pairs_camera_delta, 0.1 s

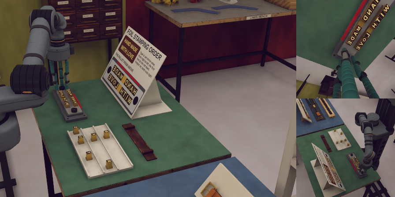R -399 -59 1848, -1 90 44, 13 43 -89, 37. Base. Camera 853, 2 -88 -47

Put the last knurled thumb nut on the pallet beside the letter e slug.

position x=-2 y=+0 z=+7 rotation rx=-5.0 ry=-12.1 rz=-7.5 grip=+2 | base forward=+0 left=+0 turn_left=+0.0
